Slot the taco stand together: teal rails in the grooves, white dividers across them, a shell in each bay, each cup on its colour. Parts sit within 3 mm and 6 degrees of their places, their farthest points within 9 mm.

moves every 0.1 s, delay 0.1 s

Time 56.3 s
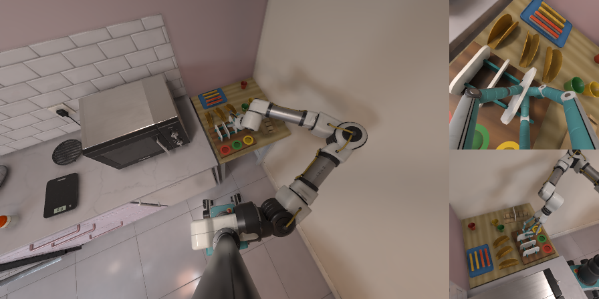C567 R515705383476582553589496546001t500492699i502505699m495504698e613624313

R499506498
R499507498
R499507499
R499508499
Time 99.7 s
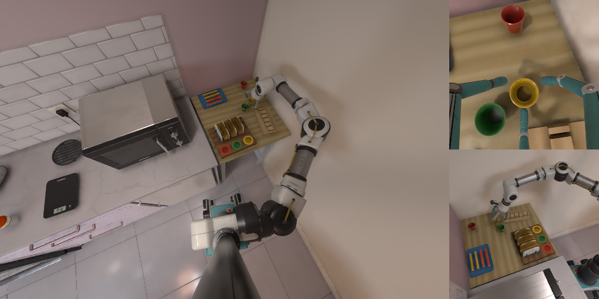C567 R551720441494588546592523468065t500461700i534519700m466519699e596639329

R499507499
hold
hold
hold
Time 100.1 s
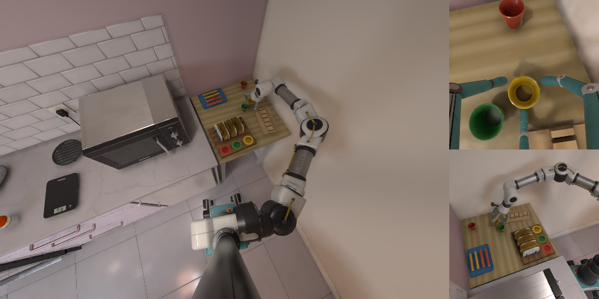C567 R551724441494588546592523468065t500461700i534519700m466519699e595640329

R499498498
hold
hold
R499498498
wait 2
R499499498t500505500i495498500m504498500
R499500498
Rt500505500i495497500m504498500
Rt500505500i495497500m504498500
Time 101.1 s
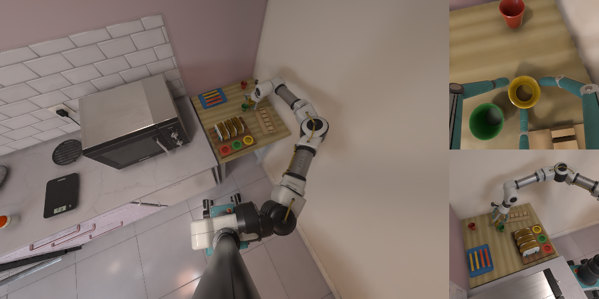C567 R551724441494588547592523468058t500465700i530518700m469518699e595640329

Rt500505500i495497500m504498500
Rt500505500i495497500m504498500
Rt500502499i497498499m502498499
R499497499t500506498i492495497m507495498
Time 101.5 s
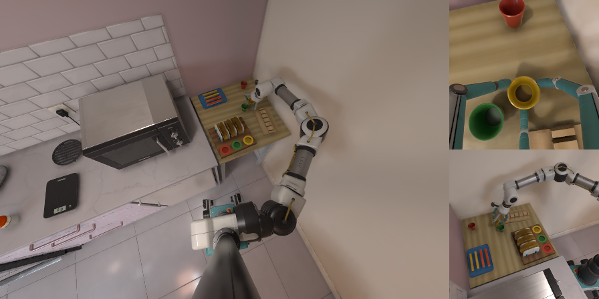C567 R551724441494588547592523468050t500469700i527516700m472517700e595640329

R499491499
R499482497i494496498m507497499
R498469490500502500500i495496499
R496460480500504500500
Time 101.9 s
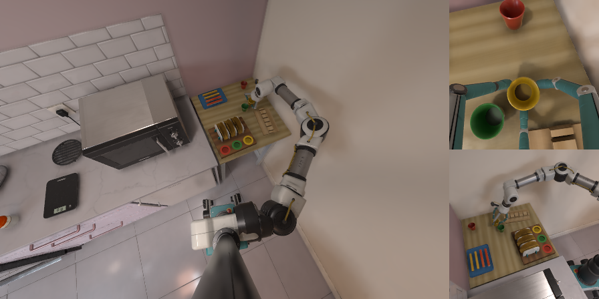C567 R551722441494588546592523468048t500470699i525515699m473516699e596639329

R493459464500507500500m506496499
R492466450500508500500
R491476441500508500500
R490484437499508500500e523480476
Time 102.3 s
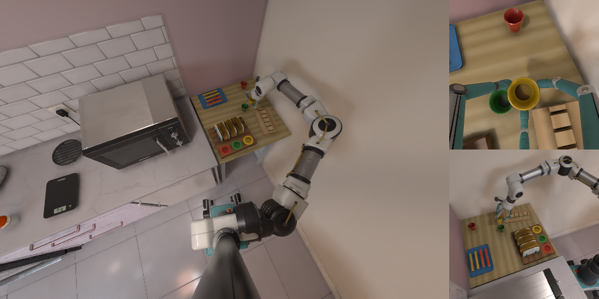C567 R550709430497588547589523462048t500470699i526515699m473516699e602630323

R489491435499508500500e520484478
R489495434499509500500e518486479
R489496433499509500500e519495481
R489496434499508500500e518502484
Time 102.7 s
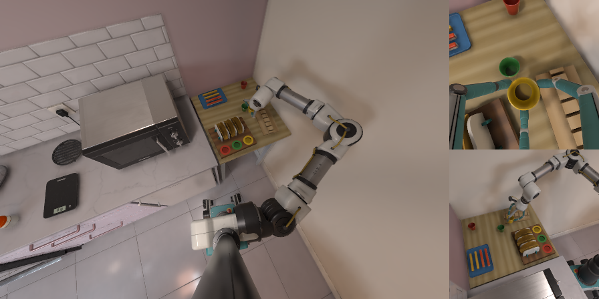C567 R547705408502588548585524453048t500470699i526515699m473516699e610623314

R489496434499508500500e515502486
R490496435499508500500e512498487
R489498435499509500500e508496490
R489503437499508500500e504495493
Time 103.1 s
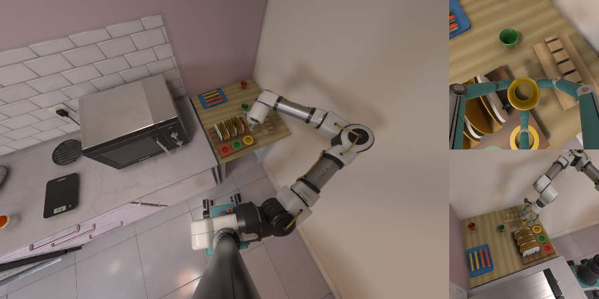C567 R543704384506588547580524444048t500470699i526515699m473516699e615622309

R490513445499508500500
R493522456499507500500
R495524472499505500500
R497521486
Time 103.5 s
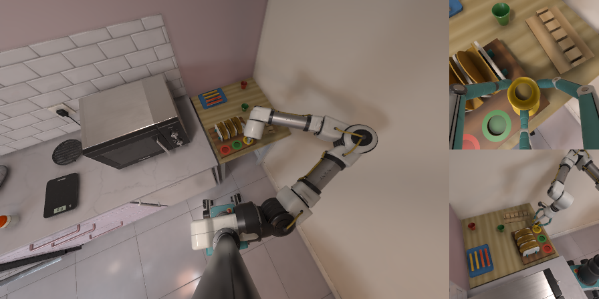C567 R541708365511588546574524437048t500470699i526515699m473516699e615620309

R499513495
hold
hold
R499499499
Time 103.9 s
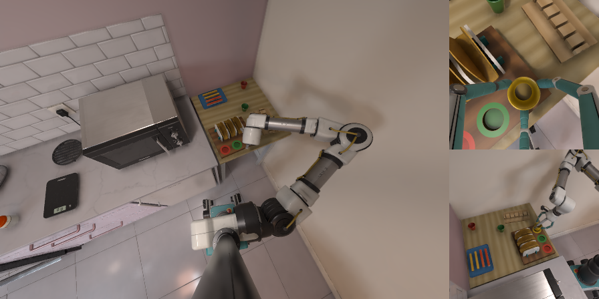C567 R541714361512588545572524435048t500470699i526515699m473516699e614622310

hold
Rt500504499i494495498m506495498
hold
hold
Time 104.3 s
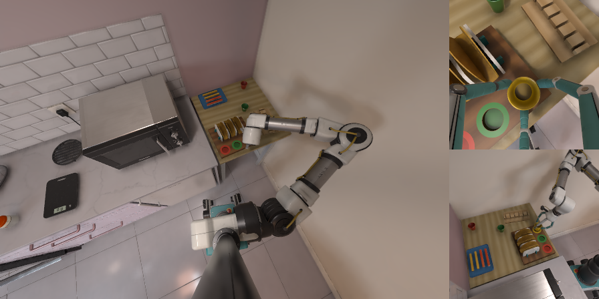C567 R541714361512588545572524435048t500470699i526515699m473515699e614622310

R499499500
Ri495496499
hold
hold
R500500500493500500500
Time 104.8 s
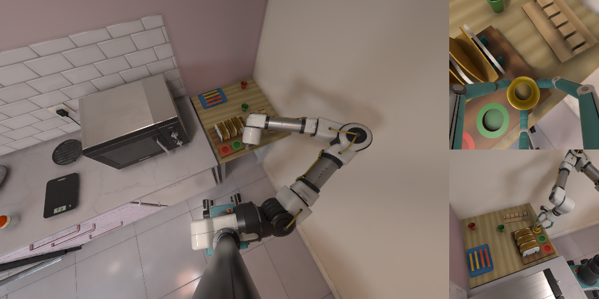C567 R541714361512588545572524435048t500469699i526514699m474515699e614622310

R501502502488501500500
R501503503489501500500
R500504501494500500500
R499505499
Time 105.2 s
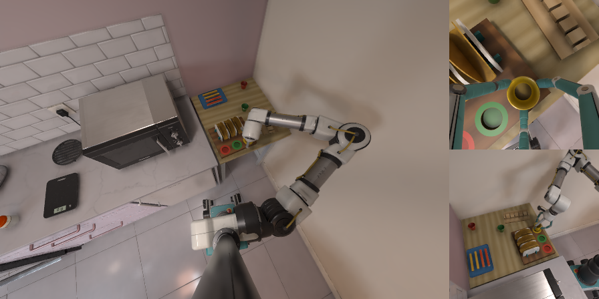C567 R541716362512593535572517432048t500469699i526514699m474515699e614623311

R499506498
R499507499e501502500
R499506499
R499504499
